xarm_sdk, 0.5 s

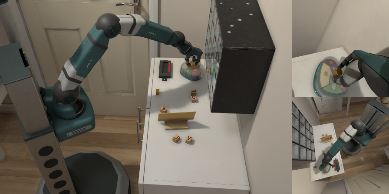R 722 16 854, 2 9 -100, 99 -12 1, 14, tips 15 27 124, 16 67 125, 6 44 63. Base. Camera -44 -1013 1855, 31 65 -70, 89 -45 -2
arm.set_servo_cartesian([721.7, 16.3, 854.2, 179.6, -5.1, 83.0])
arm.set_gripper_position(122)
arm.move_thumb(15.3, 26.7, 123.9)
arm.move_index(15.9, 66.5, 125.3)
arm.move_middle(6.3, 44.5, 62.9)
base.move(0.0, 0.0, 0.0)

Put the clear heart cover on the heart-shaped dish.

arm.set_servo_cartesian([721.8, 16.2, 853.9, 179.6, -5.1, 83.0])
arm.set_gripper_position(283)
arm.move_thumb(15.3, 14.2, 123.9)
arm.move_index(14.8, 78.9, 125.1)
arm.move_middle(6.3, 43.5, 73.3)
